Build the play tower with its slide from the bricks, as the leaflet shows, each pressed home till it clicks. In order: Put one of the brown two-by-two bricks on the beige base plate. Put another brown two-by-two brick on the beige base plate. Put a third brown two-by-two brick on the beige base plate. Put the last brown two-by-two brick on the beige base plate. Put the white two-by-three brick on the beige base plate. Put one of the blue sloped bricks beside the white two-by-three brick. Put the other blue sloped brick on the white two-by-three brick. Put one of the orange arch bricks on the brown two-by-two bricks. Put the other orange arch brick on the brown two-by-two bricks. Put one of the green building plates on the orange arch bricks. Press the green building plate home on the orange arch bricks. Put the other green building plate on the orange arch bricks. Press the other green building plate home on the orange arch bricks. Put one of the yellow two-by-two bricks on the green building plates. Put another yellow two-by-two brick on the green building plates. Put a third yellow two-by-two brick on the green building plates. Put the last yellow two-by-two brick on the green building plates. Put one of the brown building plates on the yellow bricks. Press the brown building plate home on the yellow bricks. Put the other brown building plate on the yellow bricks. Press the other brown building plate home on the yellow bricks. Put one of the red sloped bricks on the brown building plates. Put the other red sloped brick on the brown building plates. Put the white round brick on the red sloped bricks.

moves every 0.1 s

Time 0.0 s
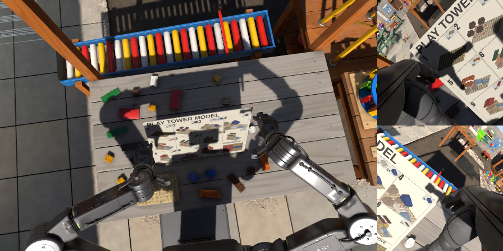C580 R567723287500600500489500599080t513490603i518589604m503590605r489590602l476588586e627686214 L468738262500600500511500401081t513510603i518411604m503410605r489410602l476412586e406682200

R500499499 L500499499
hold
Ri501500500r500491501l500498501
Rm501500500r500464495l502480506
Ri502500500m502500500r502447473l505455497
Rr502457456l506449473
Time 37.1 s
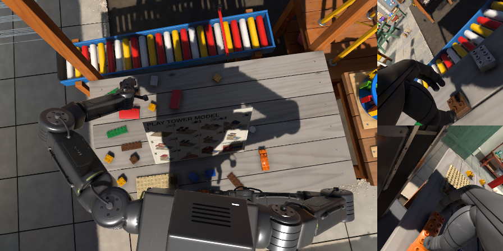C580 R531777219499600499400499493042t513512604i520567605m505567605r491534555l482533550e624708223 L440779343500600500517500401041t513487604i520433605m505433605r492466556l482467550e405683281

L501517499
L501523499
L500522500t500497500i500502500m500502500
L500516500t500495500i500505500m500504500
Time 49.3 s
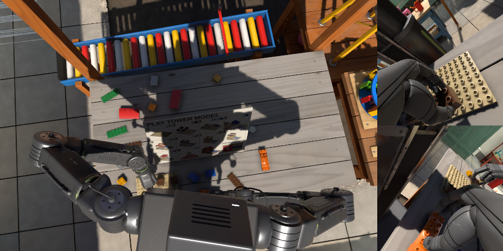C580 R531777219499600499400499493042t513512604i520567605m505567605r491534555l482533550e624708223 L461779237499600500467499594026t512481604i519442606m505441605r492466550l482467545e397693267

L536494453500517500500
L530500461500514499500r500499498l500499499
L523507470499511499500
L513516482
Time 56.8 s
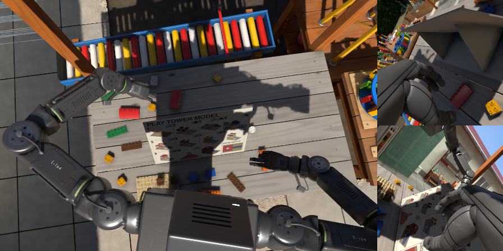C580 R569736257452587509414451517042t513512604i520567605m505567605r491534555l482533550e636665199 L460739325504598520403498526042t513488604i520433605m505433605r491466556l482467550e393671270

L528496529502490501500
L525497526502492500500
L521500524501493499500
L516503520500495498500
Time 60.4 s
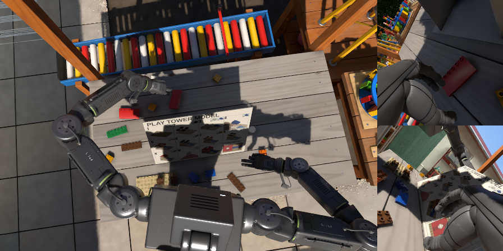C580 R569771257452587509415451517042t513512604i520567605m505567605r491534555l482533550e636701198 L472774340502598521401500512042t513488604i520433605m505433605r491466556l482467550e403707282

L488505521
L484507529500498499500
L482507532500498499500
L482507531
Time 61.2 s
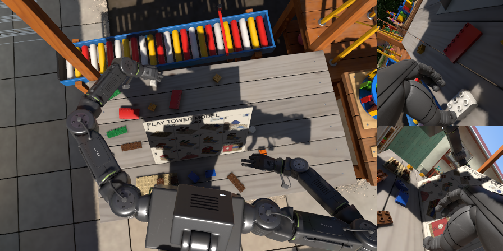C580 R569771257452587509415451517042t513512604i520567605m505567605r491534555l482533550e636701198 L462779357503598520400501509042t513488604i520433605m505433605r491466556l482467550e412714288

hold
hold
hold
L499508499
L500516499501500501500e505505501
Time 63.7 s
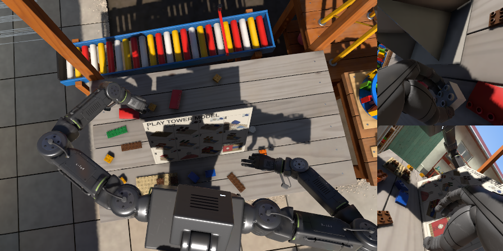C580 R569771257452587509415451517042t513512604i520567605m505567605r491534555l482533550e636701199 L449780319511598519415499553027t512481604i520442605m505441605r492466550l482467545e392710268

L477494435499523500500r500499498l500499499
L477494436499523500500
L477494436498523500500
L477495436498523500500
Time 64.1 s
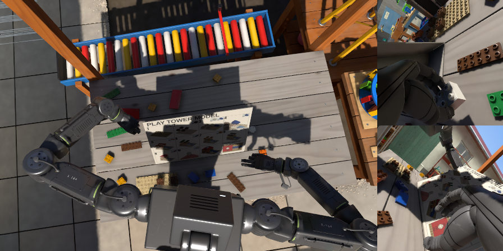C580 R569771257452587509415451517042t513512604i520567605m505567605r491534555l482533550e636701199 L441778296515598515433499574027t512481604i520442605m505441605r492465548l482466544e384707253

L477495436499523500500
L478495436499523500500
L479495438499522500500
L480495442499520500500
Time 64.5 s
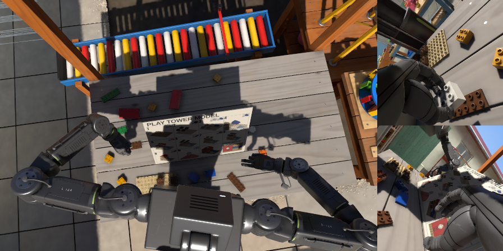C580 R569771257452587509415451517042t513512604i520567605m505567605r491534555l482533550e636701199 L433776274519598510455499589027t512481604i520442605m505441605r492465548l482466544e380703238

L482498449499518500500
L485500458499515500500
L491501474499510500500
L496501488
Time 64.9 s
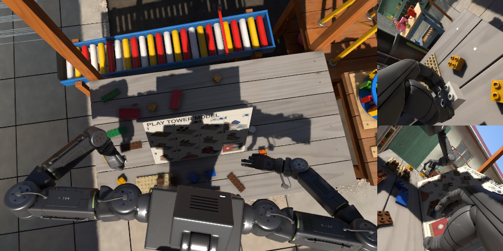C580 R569771257452587509415451517042t513512604i520567605m505567605r491534555l482533550e636701199 L429776260520598507470499596027t512481604i520442605m505441605r492465548l482466544e379699227

hold
L499500499499500501500t503482495r500499499l500499499
hold
hold
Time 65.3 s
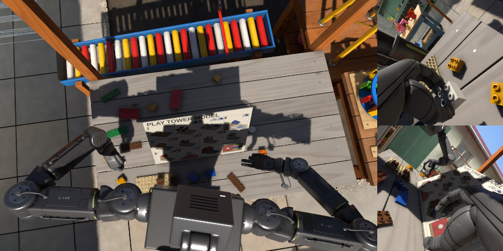C580 R569771257452587509415451517042t513512604i520567605m505567605r491534555l482533550e636701199 L428776260519598506471500596027t513481604i520442605m505441605r492465547l482465543e379699227

B499500499
B492499494
B480498485
B466497475
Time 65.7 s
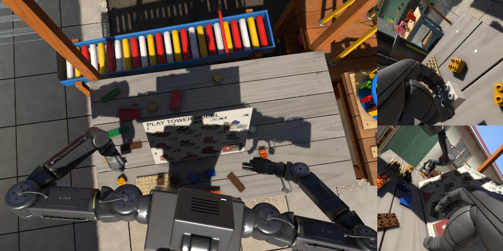C580 R570771251452587510415451519042t513512604i520567605m505567605r491534555l482533550e636701192 L430776258520598505474501596026t513481604i520442605m505441605r492465547l482465543e380699226

B453496466
B444496460
R500499498 B440496456
B440496456
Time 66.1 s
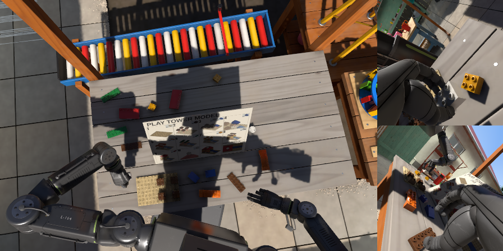C580 R574771217454587517418451529042t513512604i520567605m505567605r491534555l482533550e633701155 L436776241520598503485500599026t513481604i520442605m505441605r492465547l482465543e382699217

B443496458
B451496463
B461497471
B474498481
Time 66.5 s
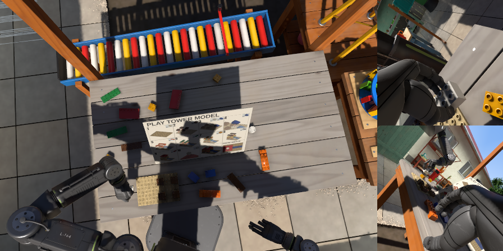C580 R574771190456587522421451537042t513512604i520567605m505567605r491534555l482533550e626701120 L439776228520598501495500600026t513481604i520442605m505441605r492465547l482465543e383699210

B488499491
hold
hold
hold
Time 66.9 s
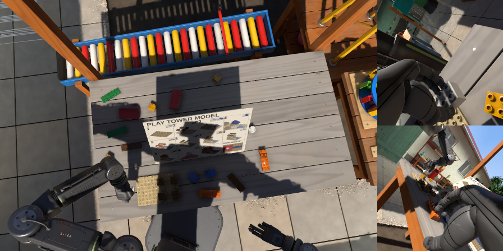C580 R574771190456587521422451538042t513512604i520567605m505567605r491534555l482533550e624701116 L439776229520598501496500600026t513481604i520442605m505441605r492465547l482465543e383699209

hold
hold
L514500498500498500500
L529501498500497500500
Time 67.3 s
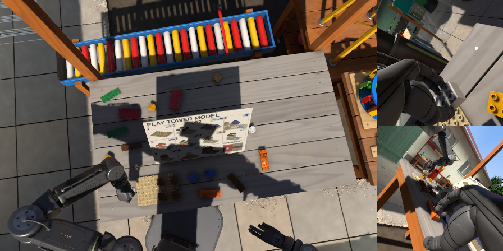C580 R574771189456587522422451538042t513512604i520567605m505567605r491534555l482533550e624701116 L442776228520598501495500600026t513481604i520442605m505441605r492465547l482465543e383700210

L544501497500495500500
L549502496500495499500
L545507495500495499500
L535513496500496499500
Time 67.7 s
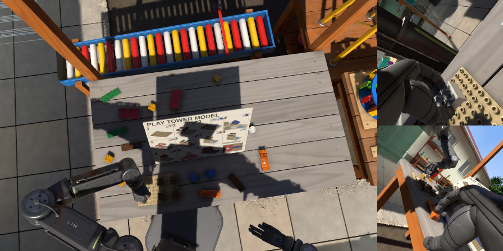C580 R574771189456587521422451538042t513512604i520567605m505567605r491534555l482533550e624701116 L458778227520598502490500599026t513481604i520442605m505441605r492465547l482465543e388704221

L521519497500497499500
L509521499
L502515499
hold
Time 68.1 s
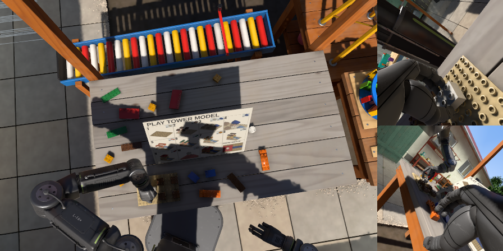C580 R574771189456587521422451538042t513512604i520567605m505567605r491534555l482533550e624701116 L462784227521598502488500599026t513481604i520442605m505441605r492465547l482465543e391708227

hold
hold
L503501501
L506502502501499500500
L506502502
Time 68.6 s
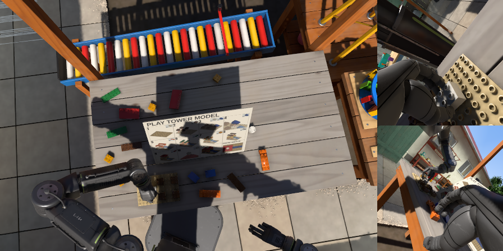C580 R574771189456587522422451538042t513512604i520567605m505567605r491534555l482533550e624701116 L463785227521598503487500599026t513481604i520442605m505441605r492465547l482465543e392709228

L503502501
L500502500
L499503499
L499504499t501482496r500499500
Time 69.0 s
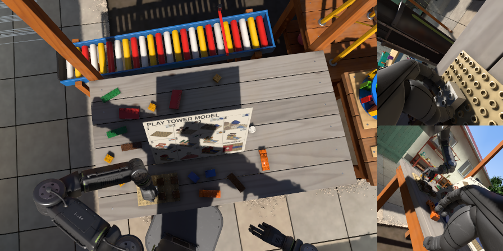C580 R574771189456587521422451538042t513512604i520567605m505567605r491534555l482533550e624701116 L463786228521598503487499599026t513481604i520442605m505441605r492465547l482465543e392709228

L500504499
L500503499
hold
hold
L500504499t502471489i498515496m499512496
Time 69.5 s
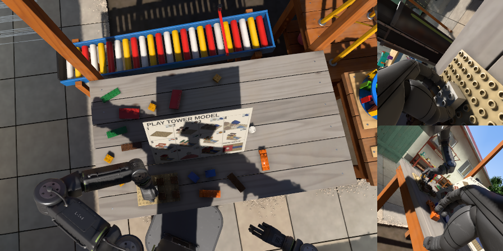C580 R574771189456587522422451538042t513512604i520567605m505567605r491534555l482533550e624701116 L464787228521598503487499599026t513481605i520442605m505442604r492464547l482465543e392710229

L500507499t505458479i497522492m499519492l500500501
L500509500t505457477m499519491
L500509500
L500508499i497522491l500500499
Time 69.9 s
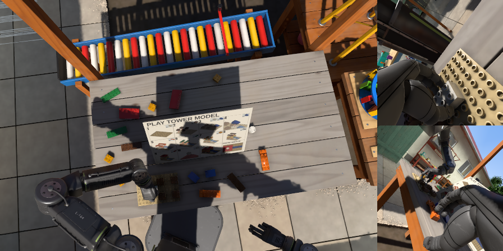C580 R574771189456587522422451538042t513512604i520567605m505567605r491534555l482533550e624701116 L463788228521598503487499599025t513480604i520442605m504442604r492464547l481465543e393710229

L500507499
hold
hold
L500503500
L500500500t504466486i498517495m500514495
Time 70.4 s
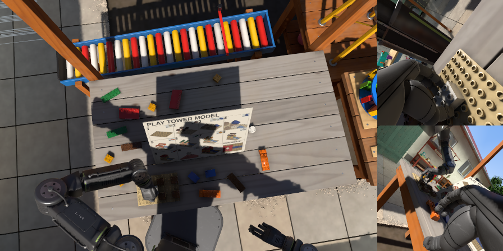C580 R574771189456587522422451538042t513512604i520567605m505567605r491534555l482533550e624701116 L463788227521598504487499599025t512481604i520443605m504443603r492464547l481465542e393710229

L500499500t501487497i499506499m500505499
Lt500501500i500499500m500500499
Lt500501500m500499500
Lt500502500i500499500m500499500
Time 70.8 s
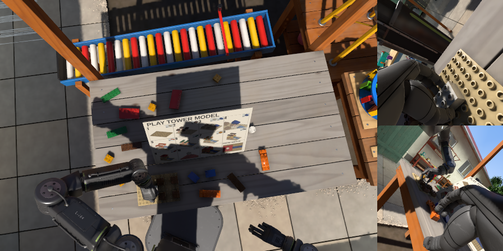C580 R574771189456587522422451538042t513512604i520567605m505567605r491534555l482533550e624701116 L463788227521598503487499599030t512483604i520441605m504441604r492464547l481465542e393710229

Li500498500m500498500
Lt500506500i500494500m500494500r500501501l500500501
Lt500507500i500492500m500492501r500500503l500501503
Lt500504500i500495500m501494501r500502505l501501505
Lm501498501r500501503l501500503
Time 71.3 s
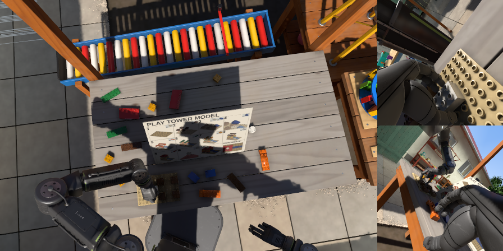C580 R574771189456587521422451538042t513512604i520567605m505567605r491534555l482533550e624701116 L464788228521598503487499599043t512489604i520434605m504433605r492465550l481466545e393710229

Lt500499500r500502503l500500501
Lr500501503l500500501
L500498499
L500488499r500500502l501501503
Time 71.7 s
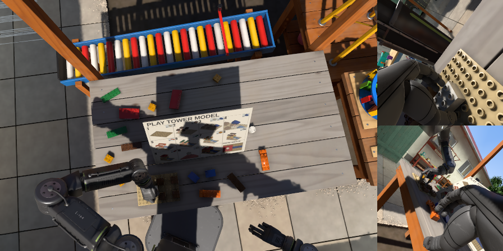C580 R574771189456587521422451538042t513512604i520567605m505567605r491534555l482533550e624701116 L464787228521598503487499599042t512488604i520434605m505433605r492466554l482466548e393710229

L504479500
L517478504500500501500r500500501
L533485508500500503500l500500501
L546492512499499504500e535513542
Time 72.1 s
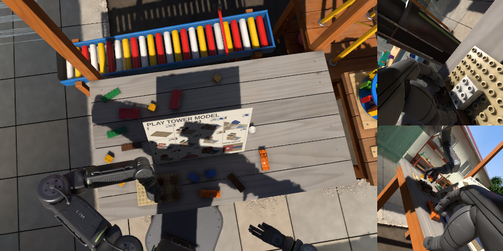C580 R574771189456587522422451538042t513512604i520567605m505567605r491534555l482533550e624701116 L471781229518598503487499599042t512488604i520434605m505433605r492466555l482467550e395710232

L553496515499499505500
L556497516500499505500
L557497515500499505500
L557497514500499504500
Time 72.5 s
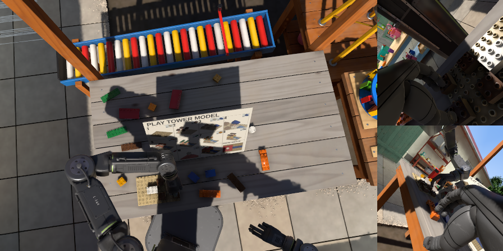C580 R574771189456587521422451538042t513512604i520567605m505567605r491534555l482533550e624701116 L491780236512599502486499599042t512488604i520434605m505433605r492466555l482467550e412716249

L556497514499498504500
L556497514499498504500e560501528
L554498515499499504500e561494525
L550498514500499504500e557493519
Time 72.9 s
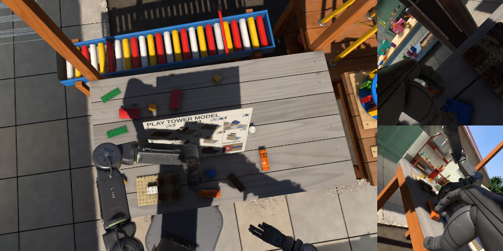C580 R574771189456587521422451538042t513512604i520567605m505567605r491534555l482533550e624701115 L510779241506600501484500599042t512488604i520434605m505433605r492466555l482467550e433717259

L546498512500499504500e551494513
L539498510500499503500e546493509
L533499509500499502500e540493506
L526501508500499502500e532496503
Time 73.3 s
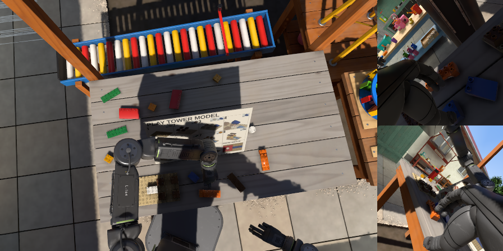C580 R575771189456587521422451538042t513512604i520567605m505567605r491534555l482533550e624701115 L525779245501600500483500599042t512488604i520434605m505433605r492466555l482467550e451715263

L519503506e526495502
L511503503e516496501
Le506499500
hold
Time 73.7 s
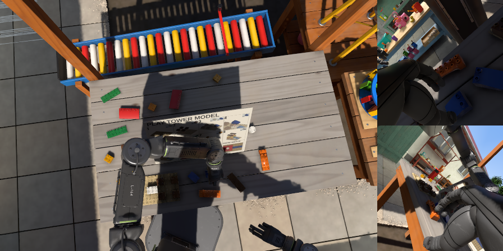C580 R575771189456587522422451538042t513512604i520567605m505567605r491534555l482533550e624701115 L529780246500600500483500599042t512488604i520434605m505433605r492466555l482467550e457714264

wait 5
L498499500
hold
hold
hold
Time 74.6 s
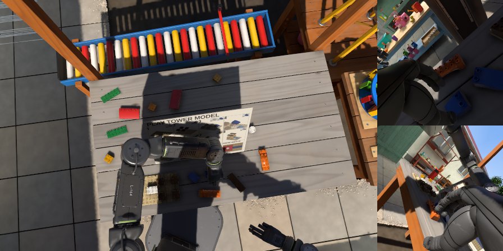C580 R574771189456587522422451538042t513512604i520567605m505567605r491534555l482533550e624700116 L528780246500600500483500598042t512488604i520434605m505433605r492466555l482467550e457714264

L499509500
L499517500
L499523500
L499522499t500497500i500502500m500503500
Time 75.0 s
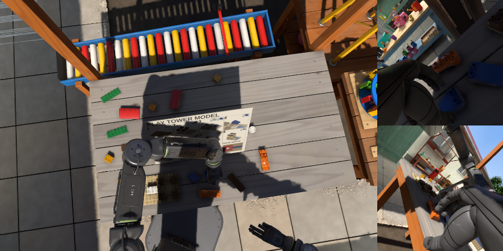C580 R574771189456587522422451538042t513512604i520567605m505567605r491534555l482533550e624700116 L528786246500600500483500598042t512488604i520434605m505434605r492466555l482467550e458717263

L499517499t500495500i500505500m500505500
L499511499t500495500m500505500
Lt500496500i500504500m500505500
Lt500496500i500504500m500505500
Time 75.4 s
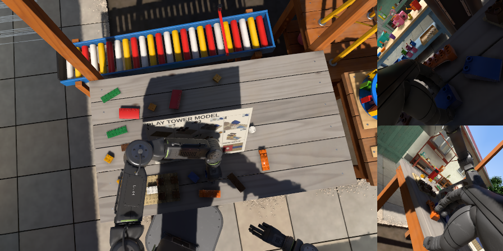C580 R574771189456587522422451538042t513512604i520567605m505567605r491534555l482533550e624700116 L529789246500600500483500598031t512483604i520439605m505440605r492466555l482467550e459720263

Lt500496500i500504500m500505500
Lt500501500i500504500m500501500
Lt500497499i500501500m500502499
L499498499t501489498i500503499m500505498r500500499l500500499
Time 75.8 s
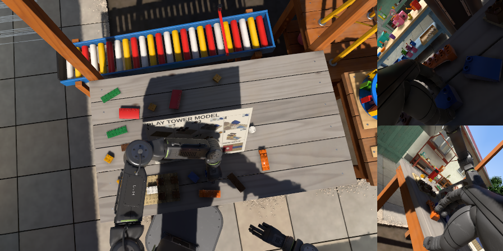C580 R574771189456587522422451538042t513512604i520567605m505567605r491534555l482533550e624700116 L529789246500600500483500598029t512483604i520441605m505442605r492466555l482467550e459720263

L499491500500497501500t502482496i499505499m500508498r500500497l500500498
L499483500500492500500t502481495i499507498m500508497l501500498e492489503
L499481500500486500500i499509498m500510497l501500498e487488503
L499485500500481500500r500500498l501500498e483490502
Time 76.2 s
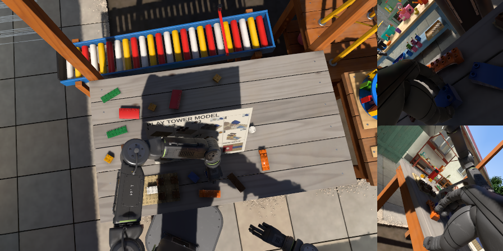C580 R575771189456587522422451538042t513512604i520567605m505567605r491534555l482533550e624701115 L529784246500600500472500596026t513481604i520441605m506442605r492467552l483467548e456717263

L499489501500478500500t501483496r500500498e482492501
L499490501500477500500r500500498l500500498e481493500
L499490501500477500500e482492500
L499490501500478500500t501482495r500500498l500500498e483490500
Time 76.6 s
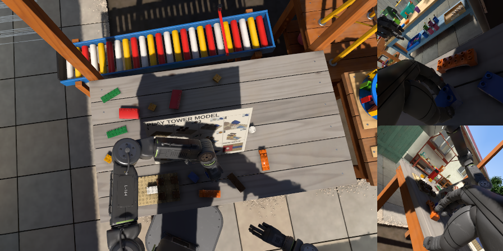C580 R574771189456587522422451538042t513512604i520567605m505567605r491534555l482533550e624700116 L529781247499600501446499584027t513481604i520442605m506442605r492467550l482467545e450714264

L499491501500478499500
L499491500500478499500
L499491501500477499500i499508498r499499499l500499499
L499491501499477500500
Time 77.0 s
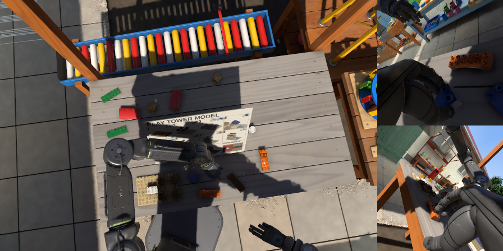C580 R574771189456587522422451538042t513512604i520567605m505567605r491534555l482533550e624701115 L529778248500600501427499569026t513481604i520442605m506442605r492466549l482467544e444710263

L499491501499477500500
L499490501500477500500e490484499
L499491500500477500500r500499499l500499499e493481500
L499490500500477499500e494481499
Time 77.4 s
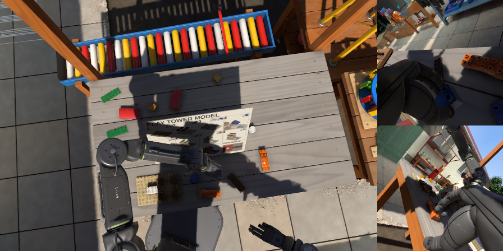C580 R574771189456587521422451538042t513512604i520567605m505567605r491534555l482533550e624700116 L529775248499600500409499542026t513481604i520442605m506442605r491465548l482466543e440705263

L499491500500477499500e494485500
L499489501500478500500e494489499
L499491501500477500500
L499491501500477500500
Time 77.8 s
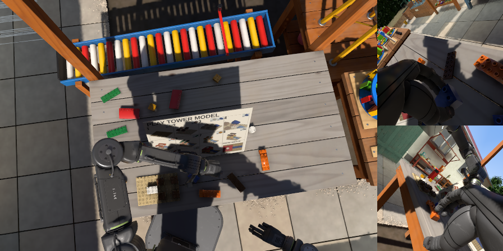C580 R574771189456587522422451538042t513512604i520567605m505567605r491534555l482533550e624701115 L529771249499600500401499515026t513481604i520442605m506442605r491465547l482465543e438701262

L499492501500477500500
L499493500500479500500
L499495500500485500500
hold
